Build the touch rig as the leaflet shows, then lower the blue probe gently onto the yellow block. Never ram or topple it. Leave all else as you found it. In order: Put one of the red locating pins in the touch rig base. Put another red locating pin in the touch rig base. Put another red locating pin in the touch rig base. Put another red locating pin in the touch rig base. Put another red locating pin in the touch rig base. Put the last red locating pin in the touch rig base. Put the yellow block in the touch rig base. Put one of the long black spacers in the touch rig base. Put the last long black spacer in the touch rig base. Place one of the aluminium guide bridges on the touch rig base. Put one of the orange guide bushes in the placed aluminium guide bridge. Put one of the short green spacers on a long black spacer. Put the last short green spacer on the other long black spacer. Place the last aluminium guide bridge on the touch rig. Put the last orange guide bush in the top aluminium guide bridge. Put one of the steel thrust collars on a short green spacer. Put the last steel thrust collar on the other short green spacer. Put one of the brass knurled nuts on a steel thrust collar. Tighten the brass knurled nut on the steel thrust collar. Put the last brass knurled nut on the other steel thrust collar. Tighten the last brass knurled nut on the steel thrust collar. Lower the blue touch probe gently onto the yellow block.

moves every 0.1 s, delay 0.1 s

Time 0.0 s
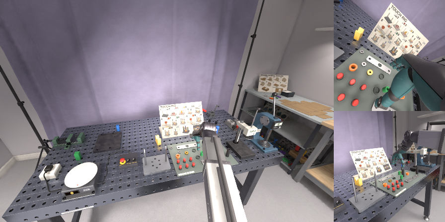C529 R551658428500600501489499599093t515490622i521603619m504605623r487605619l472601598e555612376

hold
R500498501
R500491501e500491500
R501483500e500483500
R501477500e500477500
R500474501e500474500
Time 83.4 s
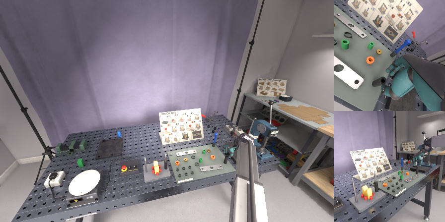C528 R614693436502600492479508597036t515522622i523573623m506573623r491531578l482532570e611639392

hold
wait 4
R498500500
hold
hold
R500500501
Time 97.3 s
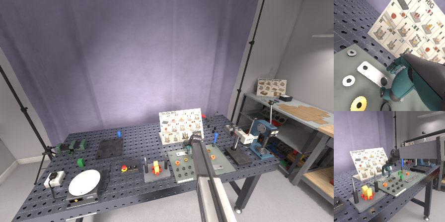C528 R540708460500600500477500597050t515515622i524580623m506580623r491532579l482532570e548654410

hold
hold
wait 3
R499500500
hold
hold
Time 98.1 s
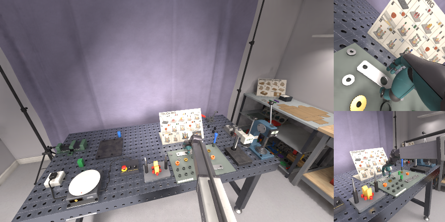C528 R540708460500600500477500597050t515515622i524580623m506580623r491532579l482532570e548654410

Ri500499500
R500505500t500503500i500495500m500496500
R500511500500499500500t500504500i500494500m500495500
R500511500m500495500
R500509500i500496500m500495500
Rt500502500i500496500m500495500
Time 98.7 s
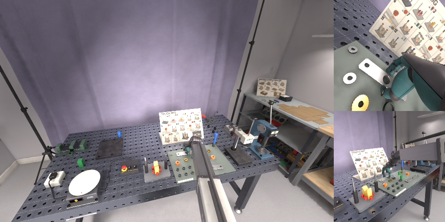C528 R540711460500600500477500597042t515518622i524575623m506576623r491532579l482532570e548657410

Ri500496500m500495500
R501501500t500504500i500501500m500495500
Rt500504500i500501500m500499500
R501501500t500505500
Rt500504499i500497500m500496499r500499499
Rt500511497i499493499m500492497r500499496l501500497
Rt501518495i499489498m500488496l502499496
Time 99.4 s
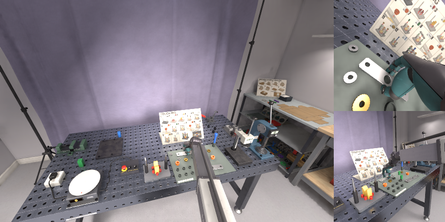C528 R540713460500600500476500597034t515522622i524571623m506571623r491531577l482532569e548658410

Rt501519495r500499496
Rm499488497r500499496l502499496
Rr500499496l501499496
Rm499489497r500499496l501499496
R500500500r500499496l501499496
R501497500r500499496l501500497
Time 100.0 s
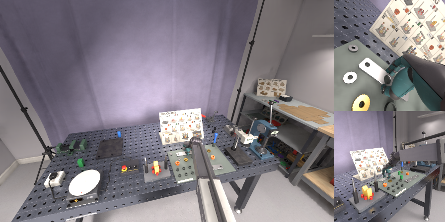C528 R540713460500600500476500597033t515522622i524570623m506570623r492530572l484530562e548658410

R500493500
R499488500r500499496l500500498
R496485499
R491482496r500500496l500501498
R485479493
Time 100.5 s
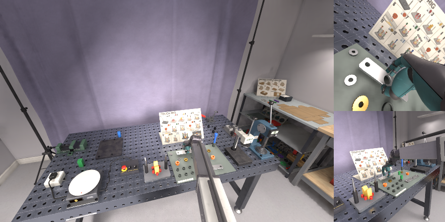C528 R538707460500600500476500597033t515522622i524570623m506570623r492528567l483530558e547655409

R478475490
R471472487r500500497
R465471484
R463471483
R461471482
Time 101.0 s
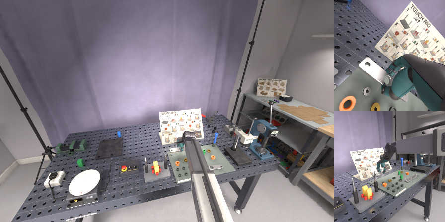C528 R523693453500600500477500597033t515522622i524570623m506570623r492529565l483531557e535643402

R461473481
R461474479
R461475478
R461476477
R461477475
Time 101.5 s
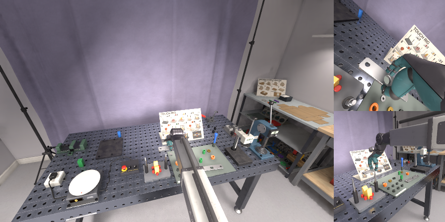C528 R501678441500600500477500597033t515522622i524570623m506570623r492529565l483531557e517630391

R463480472
R465482470
R470487468
R476493468
R486499473
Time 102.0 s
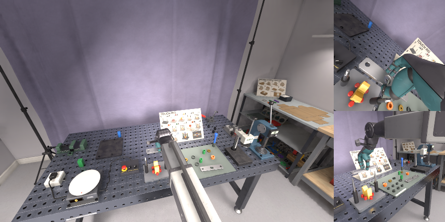C528 R482669424500600500477500597033t515522622i524570623m506570623r492529565l483531557e501622376

R495503480t502520494
R500503490
hold
hold
R501499501
